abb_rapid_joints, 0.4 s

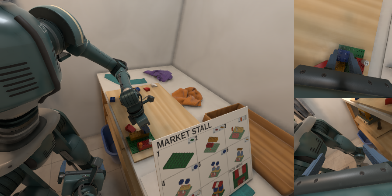R joints 3 37 -43 109 -86 75 -67, 191 -41 851, -48 77 -42, 87 36 -35, 110. L joints 40 38 -70 117 27 -97 -82, 407 165 863, 35 18 -92, 49 -87 2, 30. Torso joints 464. Base. Camera 413 -305 1361, -2 82 -57, 99 8 8
T_ROB_R: MoveAbsJ [3.1,37.4,-43.4,109.1,-85.7,75.3,-66.7], vmax, fine, tool0;
T_ROB_R: g_MoveTo 110.0;
T_ROB_L: MoveAbsJ [39.9,38.0,-70.4,116.8,26.8,-96.6,-81.9], vmax, fine, tool0;
T_ROB_L: g_MoveTo 30.4;
Set_torso [463.7];
Set_base [0.0,0.0,0.0];

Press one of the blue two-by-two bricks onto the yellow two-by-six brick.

T_ROB_L: MoveAbsJ [40.0,37.7,-70.6,116.8,26.6,-97.1,-81.7], vmax, fine, tool0;
T_ROB_L: g_MoveTo 0.0;
Set_base [0.1,-0.1,0.0];
